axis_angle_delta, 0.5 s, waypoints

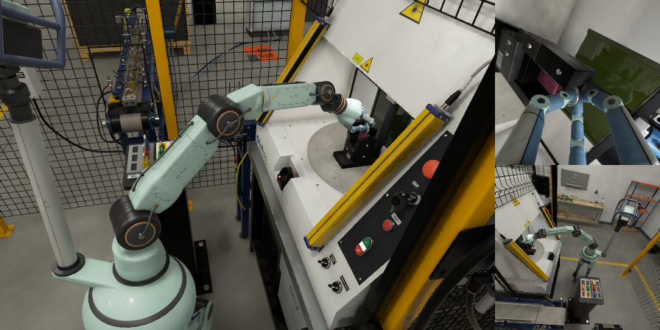R 493 -648 296, 33 -76 -56, 22 -52 83, 5, tips 0 -12 147, 8 5 146, -9 5 146. Base. Camera -564 -414 929, 75 14 -64, 20 -98 2

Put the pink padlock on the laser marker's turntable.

position: -0.2 0.5 -0.8; gripper: 0.3; thumb: 0.0 0.2 -0.1; index: 0.0 0.0 0.0; middle: 0.0 0.0 0.0
base: 0.0 0.0 0.0
